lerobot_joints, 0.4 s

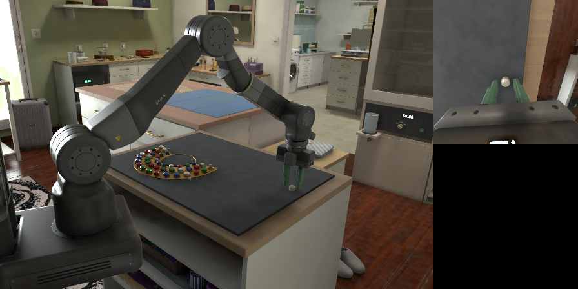R joints -8 60 62 0 58 -21, 690 23 34, 0 0 -100, 48 -88 0, 33. Torso joints 504. Base. Camera 40 -846 533, 38 86 -33, 92 -39 2
{"j1.pos": -8.0, "j2.pos": 59.6, "j3.pos": 62.1, "j4.pos": 0.1, "j5.pos": 58.4, "j6.pos": -20.8, "grip.pos": 30, "t1.pos": 503.6, "forward.pos": 0.0, "left.pos": 0.0, "turn_left.pos": 0.0}

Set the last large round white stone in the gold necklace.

{"j1.pos": -8.1, "j2.pos": 60.1, "j3.pos": 62.2, "j4.pos": 0.1, "j5.pos": 57.7, "j6.pos": -20.7, "grip.pos": 0, "t1.pos": 503.7, "forward.pos": 0.1, "left.pos": -0.1, "turn_left.pos": 0.0}
